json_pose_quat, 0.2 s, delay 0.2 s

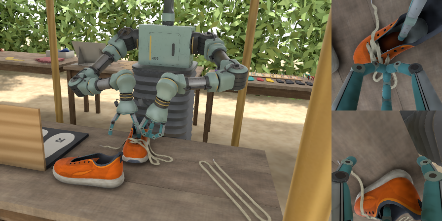R 386 -87 40, 5 8 -100, -41 91 5, 142, tips 0 -82 146, 71 41 146, -71 41 146. L 493 40 78, -4 -32 -95, -98 -18 10, 0, tips 0 7 134, 6 -4 135, -6 -4 133. Base. Camera 1478 313 535, -93 -19 -32, -22 97 5
{"right": {"position": [0.386, -0.087, 0.040], "rotation": [0.031, -0.210, 0.977, 0.032], "gripper": 0.142, "thumb": [0.000, -0.082, 0.146], "index": [0.071, 0.041, 0.146], "middle": [-0.071, 0.041, 0.146]}, "left": {"position": [0.493, 0.040, 0.078], "rotation": [0.137, 0.763, -0.626, 0.087], "gripper": 0.000, "thumb": [0.000, 0.007, 0.134], "index": [0.006, -0.004, 0.135], "middle": [-0.006, -0.004, 0.133]}, "base": [0.000, 0.000, 0.000]}

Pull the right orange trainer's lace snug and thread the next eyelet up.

{"right": {"position": [0.386, -0.087, 0.039], "rotation": [0.030, -0.209, 0.977, 0.031]}, "left": {"position": [0.491, 0.039, 0.072], "rotation": [0.188, 0.762, -0.606, 0.128], "thumb": [0.000, 0.001, 0.129], "index": [-0.002, 0.001, 0.128], "middle": [0.000, 0.000, 0.128]}}
